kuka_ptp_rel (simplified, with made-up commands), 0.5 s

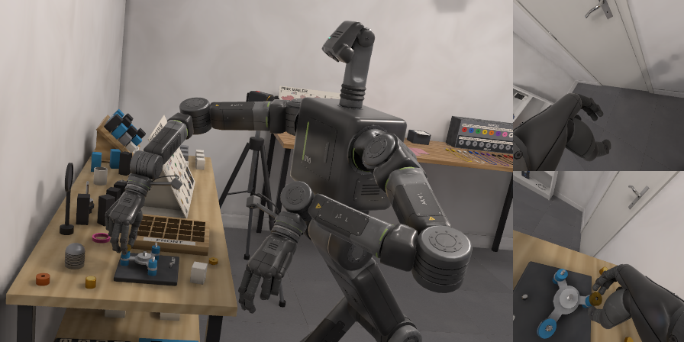R joints 82 36 -103 85 81 -34 4, 540 -101 67, 0 0 -100, 66 75 0, 29, tips 15 25 124, 24 69 126, 6 69 125, -10 40 64, -21 38 58. L joints 33 69 -46 137 32 -98 92, 359 323 133, 0 0 -100, -81 -59 0, 45, tips 15 -17 124, 24 -77 126, 7 -76 126, -10 -40 66, -22 -39 60. Torso joints 331. Base. Camera 832 1214 690, -42 -87 -27, -91 40 14

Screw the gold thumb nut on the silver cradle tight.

R: PTP_REL {A1 -6.44, A2 -7.89, A3 13.70, A4 -21.94, A5 29.46, A6 -25.08, A7 -65.52}
R: SET_ring({ring_x 0.0, ring_y 0.0, ring_z 1.1})
R: SET_little({little_x -0.3, little_y 1.1, little_z 1.0})
L: PTP_REL {A1 -0.02, A2 0.03, A3 0.00, A4 -0.02, A5 0.00, A6 0.05, A7 0.00}
L: GRIP(45.1)
